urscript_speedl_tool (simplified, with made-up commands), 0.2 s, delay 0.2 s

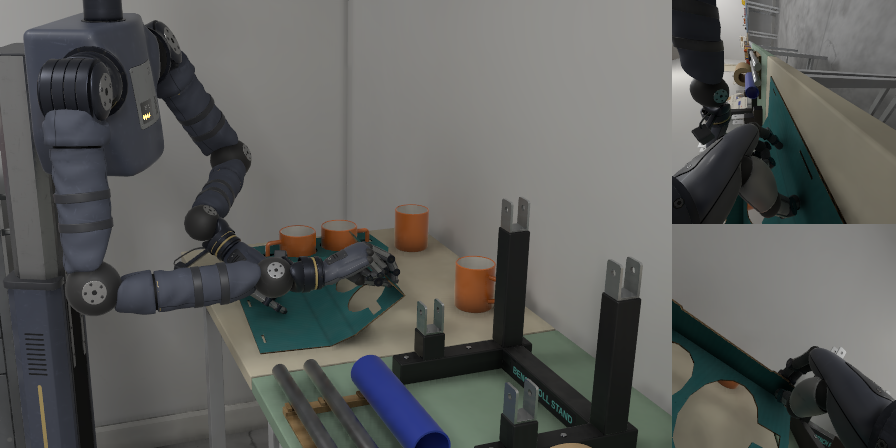R 97 667 1656, 77 60 20, 58 -80 15, 0, tips 15 44 123, 24 56 124, 7 55 125, -10 43 56, -22 42 51. L -118 761 1771, 70 69 16, -25 3 97, 47, tips 9 -4 123, 14 -90 124, 6 -43 74, -10 -40 66, -22 -39 60. Base. Camera 1622, 0 32 95, 100 0 0

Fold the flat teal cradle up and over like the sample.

right: speedl(in_tool([0.000, -0.005, -0.144, -0.16, 0.05, 0.01]), a=5)
right: rq_move(255)
right: set_thumb([0.000, 0.000, 0.000])
right: set_index([0.000, 0.000, 0.000])
right: set_middle([0.000, 0.000, 0.000])
right: set_ring([0.000, 0.000, 0.000])
right: set_little([0.000, 0.000, 0.000])
left: speedl(in_tool([-0.002, 0.000, -0.002, 0.00, 0.00, 0.00]), a=5)
left: rq_move(169)
left: set_thumb([-0.003, 0.000, 0.005])
left: set_index([0.000, 0.000, 0.000])
left: set_middle([0.000, 0.000, 0.000])
left: set_ring([0.000, 0.000, 0.000])
left: set_little([0.000, 0.000, 0.000])
set_base([0.000, 0.000, 0.00])
